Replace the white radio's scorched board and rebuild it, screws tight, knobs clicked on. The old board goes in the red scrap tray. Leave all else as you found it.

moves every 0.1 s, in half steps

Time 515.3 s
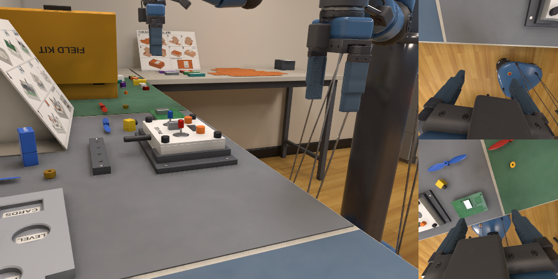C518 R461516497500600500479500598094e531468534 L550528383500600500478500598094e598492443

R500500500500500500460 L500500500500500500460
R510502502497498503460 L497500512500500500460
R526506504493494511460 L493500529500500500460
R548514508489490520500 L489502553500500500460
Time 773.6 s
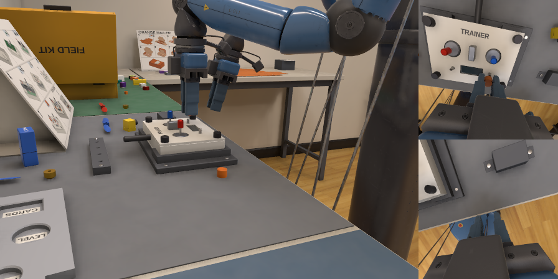C518 R504550470476597493474500597025e596491493 L489545431500600500465500594017e559496393

hold
hold
hold
hold
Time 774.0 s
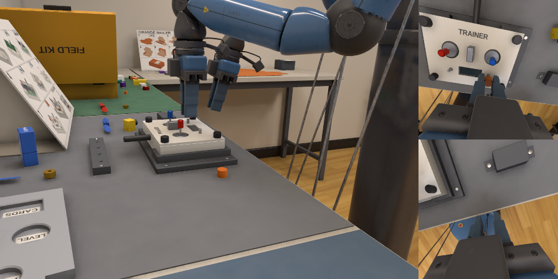C518 R504550470476597493474500597025e596491493 L489545431500600500465500594017e559496393

L500504500
L500508500
L500510500500502500500
L500510500
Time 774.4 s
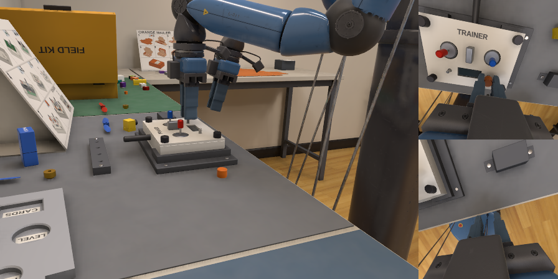C518 R504550470476597493474500597025e595491493 L489546431500600500466500594017e559496393

L500514500
L500518500
L498500500
hold
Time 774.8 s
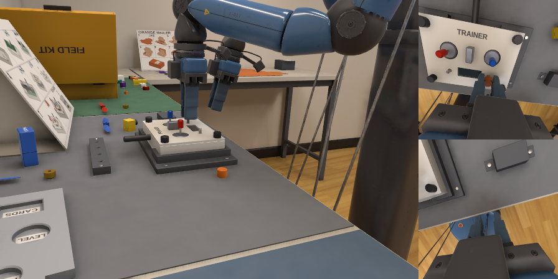C518 R504550470476597493474500597025e596491493 L489546431499600500466500594017e559496393

hold
L500500500
hold
hold
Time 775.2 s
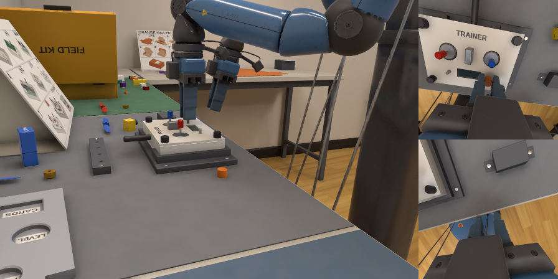C518 R504550470476597493474500597025e595491493 L489547431500600500466500594017e559496393

L502492500
L500486500
L500490500
hold
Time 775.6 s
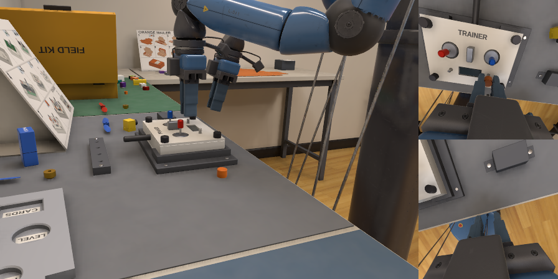C518 R504550470476597493474500597025e596491493 L489545431500600500466500594017e559496393

hold
hold
L500504500
L500510500
L498512500
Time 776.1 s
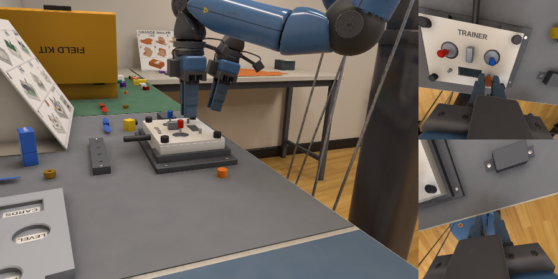C518 R504550470476597493474500597025e596491493 L489546431500600500466500594017e559496393

L500510500
L500510500
L500512500
L500510500
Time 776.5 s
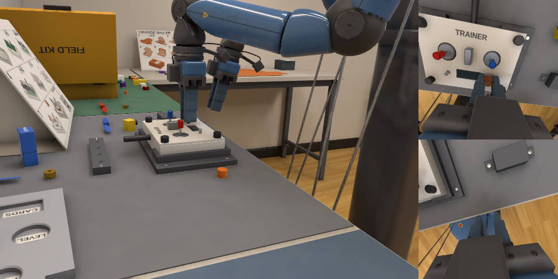C518 R504550470476597493474500597025e595491493 L489548431500600500466500594017e559496393

L500510500
L500512500
L500512500
hold
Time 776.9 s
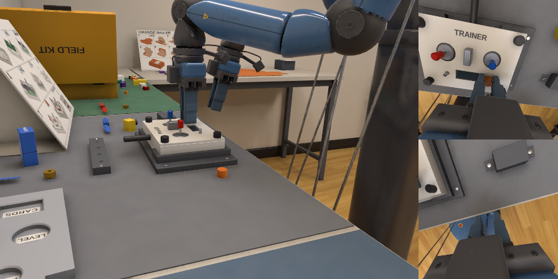C518 R504550470476597493474500597025e595491493 L489549431500600500466500594017e559496393

hold
L500506500
L500500500
L500496500
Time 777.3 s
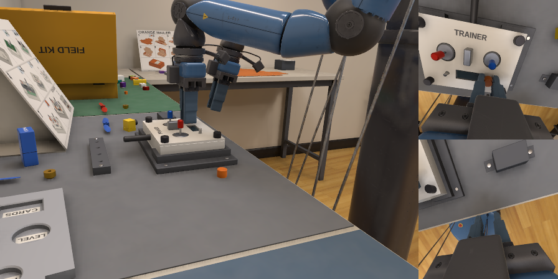C518 R504550470476597493474500597025e596491493 L489549431500600500466500594017e559496393

L500490500
hold
hold
hold
hold
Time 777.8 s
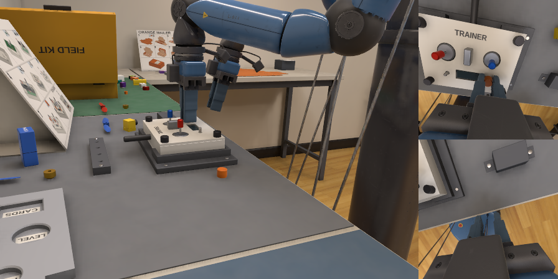C518 R504550470476597493474500597025e595491493 L489548431500600500466500594017e559496393

L500500500498500500511
L502504500
hold
L500496500
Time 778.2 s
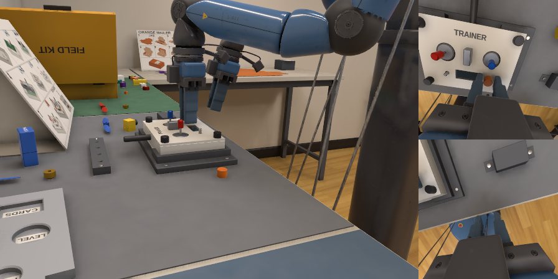C518 R504550470476597493474500597025e596491493 L489549431500600500466500594028e559496393

L500484498
L501470496
L505462489
L510460476
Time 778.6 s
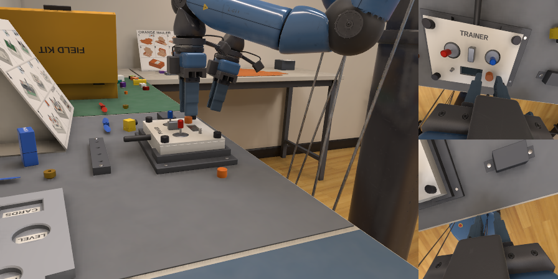C518 R504550470476597493474500597025e596491493 L489543430500600500466500594028e559496393

L519476451
L526496430
L531508417500498500500
L535510412
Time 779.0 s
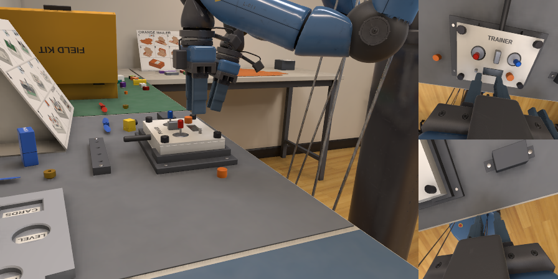C518 R504550470476597493474500597025e596491493 L494540416500600500466500594028e567499386

L536510408
L535510410
L535514412
L532518415
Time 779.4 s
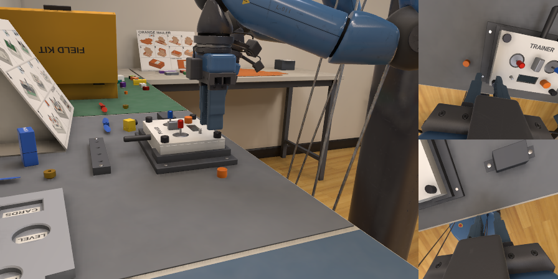C518 R504550470476597493474500597025e596491493 L501542398500600500465500594028e579500380

L526532430
L519548449
L511548472
L502536490
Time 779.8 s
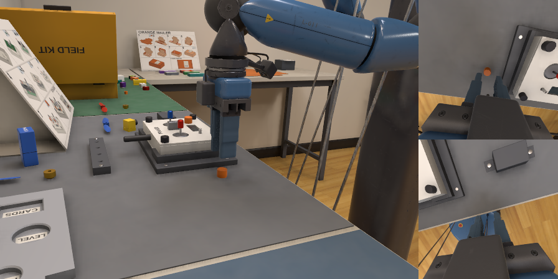C518 R504550470476597493474500597025e596491493 L507552384500600500466500594028e586500379

L500518498
L500504500
hold
hold
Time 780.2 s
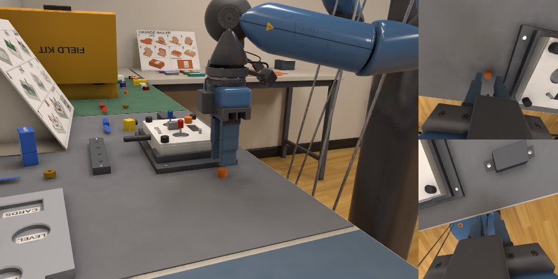C518 R504550470476597493474500597025e596491493 L507554384500600500466500594028e587500379

L498512500
L498524500
L500526500
L500524500
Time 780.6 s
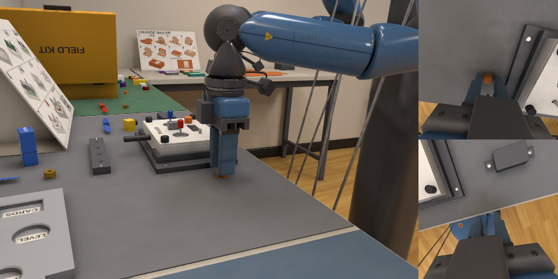C518 R504550470476597493474500597025e596491493 L507559383500600500466501594028e586500379

L500514500
hold
hold
L500500500500500500472
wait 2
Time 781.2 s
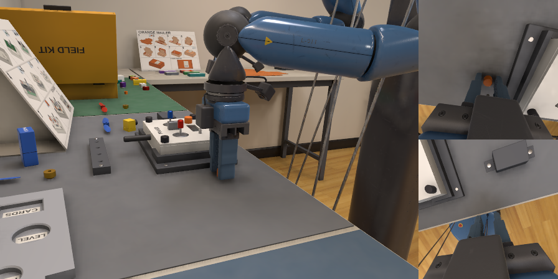C518 R504550470476597493474500597025e596491493 L507560383500600500466500594028e586500379

hold
hold
hold
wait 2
L500484500
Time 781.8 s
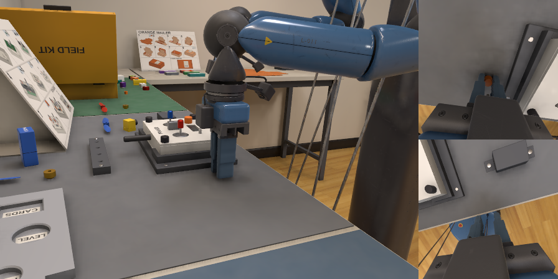C518 R504550470476597493474500597025e596491493 L507560383500600500466500594017e586500379

L500466502
L497450512
L492438523
L483440543
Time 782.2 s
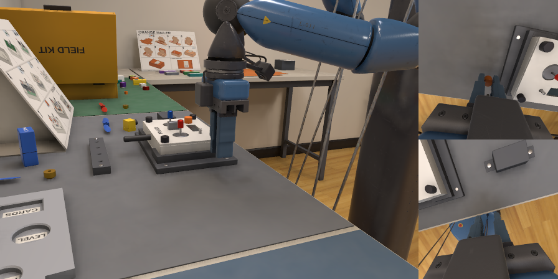C518 R504550470476597493474500597025e595491493 L506551385500600499465500594017e585501379

L476452564
L470470577
L467486580
L472494571
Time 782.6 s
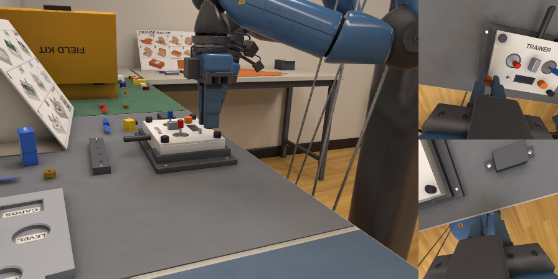C518 R504550470476597493474500597025e596491493 L500542400500600499466501594017e575500382

L479498559
L486508538
L494516517
L499512504
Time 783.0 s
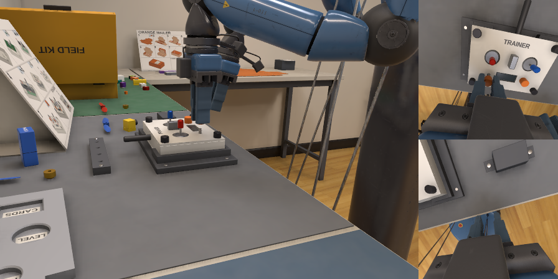C518 R504550470476597493474500597025e595491493 L496544411500600499465501594017e570499384

L500504500
hold
hold
L500502500
L500506500
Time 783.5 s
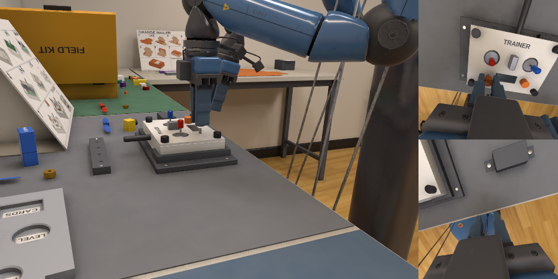C518 R504550470476597493474500597025e596491493 L496545411500600500465500594017e570499384

L500510500502502500500
L500510498
L502510499500500500500
L502512500
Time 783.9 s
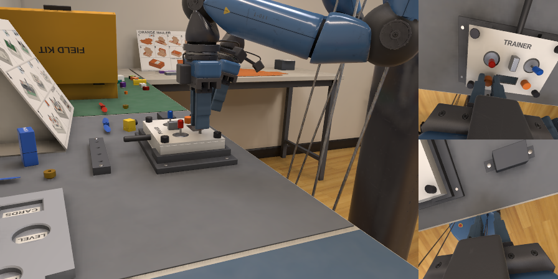C518 R504550470476597493474500597025e596491493 L496546411500600500466499594017e571499384

L500516500
L498512500
L500510500
L500514498
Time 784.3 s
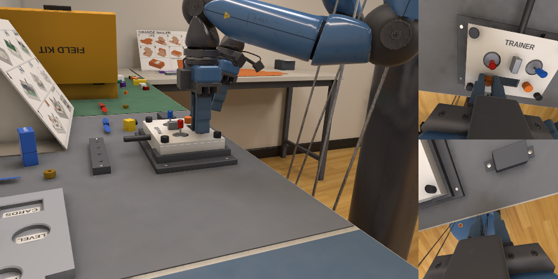C518 R504550470476597493474500597025e595491493 L496548411500600500466500594017e571499384

L500514500
L498500500
hold
hold
